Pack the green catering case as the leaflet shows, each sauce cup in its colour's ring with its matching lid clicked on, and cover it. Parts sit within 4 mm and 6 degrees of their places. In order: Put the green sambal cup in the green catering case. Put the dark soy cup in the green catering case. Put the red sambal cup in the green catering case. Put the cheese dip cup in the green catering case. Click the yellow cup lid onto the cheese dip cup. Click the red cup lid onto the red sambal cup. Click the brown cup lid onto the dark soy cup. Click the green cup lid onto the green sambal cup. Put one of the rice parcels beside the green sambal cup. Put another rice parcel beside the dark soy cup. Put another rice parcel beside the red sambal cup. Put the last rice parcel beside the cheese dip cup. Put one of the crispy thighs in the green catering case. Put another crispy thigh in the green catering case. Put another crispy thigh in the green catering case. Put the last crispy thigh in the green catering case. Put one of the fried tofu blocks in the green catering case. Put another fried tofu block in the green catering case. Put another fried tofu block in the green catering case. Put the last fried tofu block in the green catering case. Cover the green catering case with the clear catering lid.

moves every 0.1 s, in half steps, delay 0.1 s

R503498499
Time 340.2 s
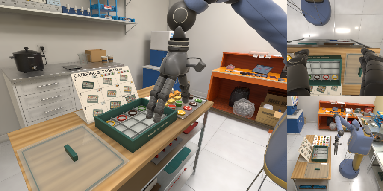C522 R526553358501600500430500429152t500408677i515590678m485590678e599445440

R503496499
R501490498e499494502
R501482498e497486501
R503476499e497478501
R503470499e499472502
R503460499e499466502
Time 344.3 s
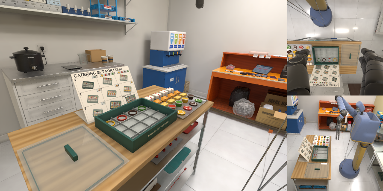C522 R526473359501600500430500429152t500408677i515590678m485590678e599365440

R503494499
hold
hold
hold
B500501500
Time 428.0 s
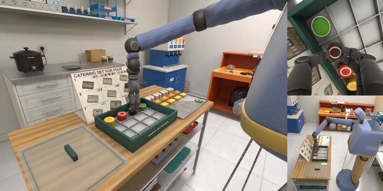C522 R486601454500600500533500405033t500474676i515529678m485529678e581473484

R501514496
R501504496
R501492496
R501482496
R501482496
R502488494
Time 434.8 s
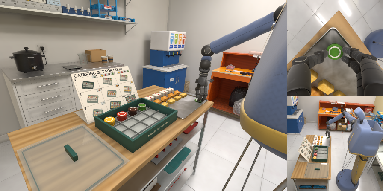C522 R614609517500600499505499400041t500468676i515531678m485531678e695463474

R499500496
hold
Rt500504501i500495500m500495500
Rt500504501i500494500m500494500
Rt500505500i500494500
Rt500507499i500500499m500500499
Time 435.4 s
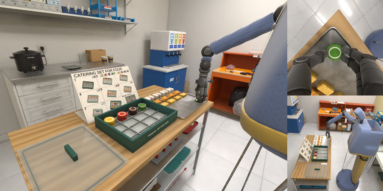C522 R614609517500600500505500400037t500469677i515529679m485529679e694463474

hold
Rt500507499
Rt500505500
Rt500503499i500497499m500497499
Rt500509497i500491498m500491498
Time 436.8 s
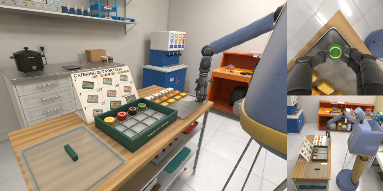C522 R614608517500600500505500400033t500475676i515530678m485530678e695463474

R499452496
R492432493
R478420489
R450434478
R418454466e454494528
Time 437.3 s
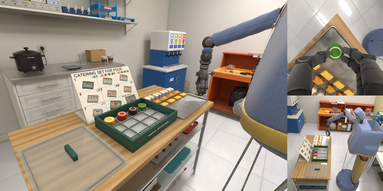C522 R608591514499600500505500400033t500475676i515530678m485530678e698459472

R404476460e432498538
R400490459e430500537
R401498455500498500500e426504536
R400496457500498500500
R400494457
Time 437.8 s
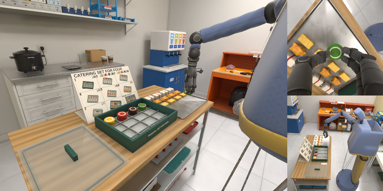C522 R581589504500600500505500400033t500475676i515530678m485530678e678459482

R401496455
R400496457
R400496457e411502525
R400498457500498500500
R400496457
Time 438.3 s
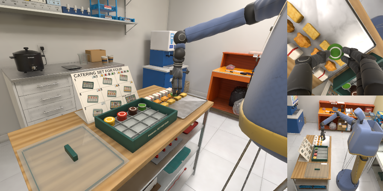C522 R553589492500600500506500400033t500475676i515530678m485530678e652461490

R400496457
R402496457
R402496457e404510506
R400496457e401506503
R400496457e402506499
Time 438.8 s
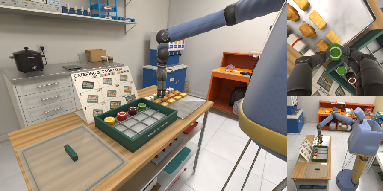C522 R525588481500600500506500400033t500475676i515530678m485530678e625463492

R402498457501498503500e403508495
R409498462e411512491
R423504466e424518489
R447514475e442516491
R471520485e464516493
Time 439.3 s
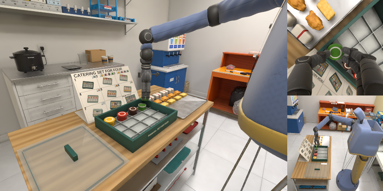C522 R502591472500600500507500400033t500475676i515530678m485530678e602466490

R488512492e489518496
Re496506499
hold
R501496496500500500500
hold
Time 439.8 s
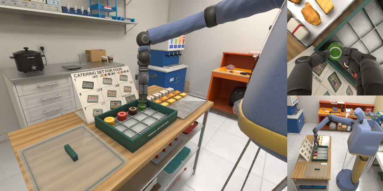C522 R501593471500600500507500400033t500475676i515530678m485530678e600466490

hold
R501510498
R501522498
R501526498
R501522498
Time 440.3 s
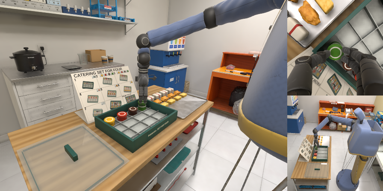C522 R501597471500600500507500400033t500475676i515530678m485530678e599469489

R499518496
R499514496
R501510496
R501510496
R501512498
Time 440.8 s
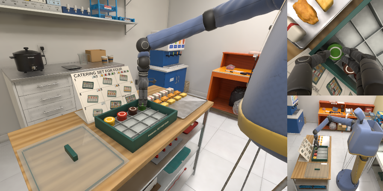C522 R501601471500600500507500400033t500474676i515530678m485530678e599471489

R501518498
R501522498
R503526499
hold
hold
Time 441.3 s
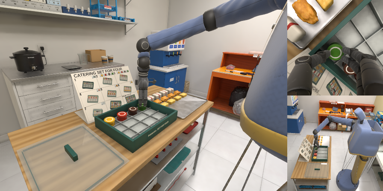C522 R501601471499600500507500400033t500475676i515530678m485530678e599472489

R503514497
R503504497
R503494497
R501484496
R501482496
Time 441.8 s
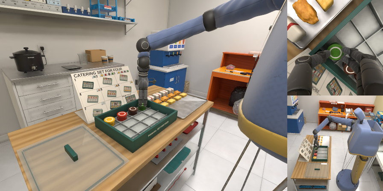C522 R501600471500600500507500400033t500475676i515530678m485530678e599472489

R502484494
hold
hold
hold
hold
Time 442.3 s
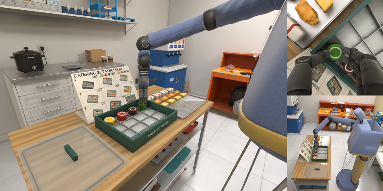C522 R501599471500600500507500400033t500475676i515530678m485530678e600471489

hold
hold
R499502497
R499508497
R501508498
R501502498
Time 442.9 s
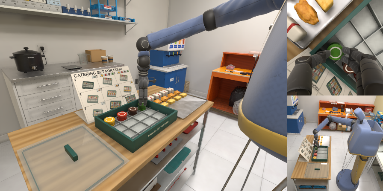C522 R501600471500600500507500400033t500475676i515530678m485530678e599472489

Rt500512495i500489497m500489497
Rt500500499i500497499m500497499
Rt500492500i500503500m500503500
Rt500490500i500504500m500504500
hold
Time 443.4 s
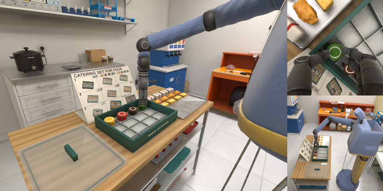C522 R501601471500600500507500400040t500469676i515531678m485531678e599472489

Rt500496500
hold
Rt500501500
hold
R501494496
R501490496
R499486497
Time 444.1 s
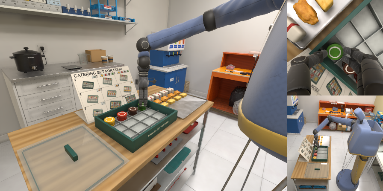C522 R501600471500600500507500400045t500465676i515533678m485533678e600472489

R499472497
R504458501500498500500t500503500i500497500m500497500
R517454520500492500500t500504499m500497499
R531456543501486498500t500502500m500497500e533470508
R544472562500484500500t500505499i500496499m500496499e543470509
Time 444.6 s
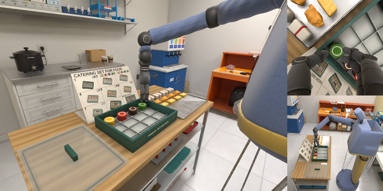C522 R504590476500600500513500401040t500468676i515531678m485531678e605465490

R554488575500482500500t500511497i500492498m500491498e554482508
R559498581498480499500t500502500i500498500m500498500
R556500582500480500500t500496501i500502501m500502501
R556500582503480499500t500493502
R557500580503480499500m500503501
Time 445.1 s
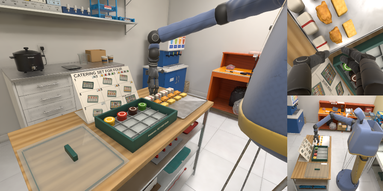C522 R520590499500600500532500405036t500470676i515529678m485528678e620462492

R557500580500482500500e542490500
R557500580500482500500e531490501
R556498582502480501500e529494501
R559502581502480501500
R557500580502482501500
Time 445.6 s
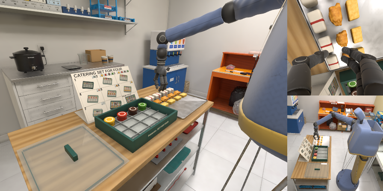C522 R534591520500600499547499412038t500469676i515529678m485529678e629459492

R557500578503482499500
R557500580503482499500
R557500580502480501500e506496500
R557498580502480501500
R555498580502482501500
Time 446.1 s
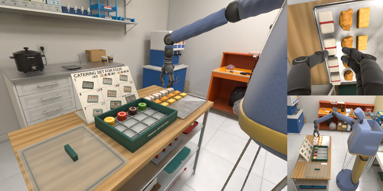C522 R550592544500600499563500422038t500469676i515529678m485529678e635458492

R552500570500484500500
R546498562503486499500
R533496548503488499500
R523496532503492499500
R514498517503496499500
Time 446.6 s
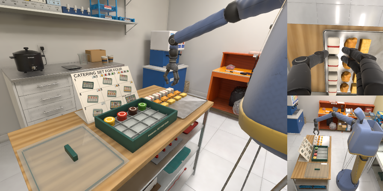C522 R563593563500600499574500432038t500469676i515529678m485529678e634458492

hold
R499496496
hold
hold
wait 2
R499496496
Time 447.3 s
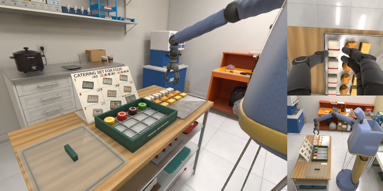C522 R563593563500600500574500433038t500469676i515529678m485529678e634459492

hold
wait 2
R497510495
R494524494
R493534496
R495536496
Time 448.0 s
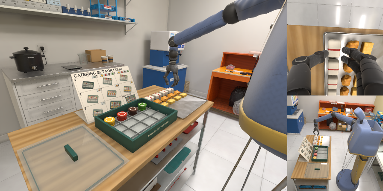C522 R562597563500600500574500433038t500469676i515529678m485529678e632460492

R497528495
R499516496
R501506496
hold
Rt500503500i500496500
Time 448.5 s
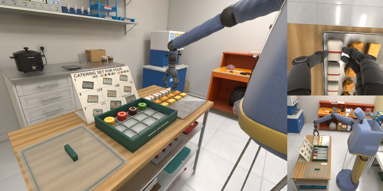C522 R562603563500600500574500433038t500469676i515529678m485530678e629465492

Rt500504500
Ri500495500
Rt500504500i500495500
Rt500504500i500495500
Rt500504500i500494500
Rt500504501i500494500
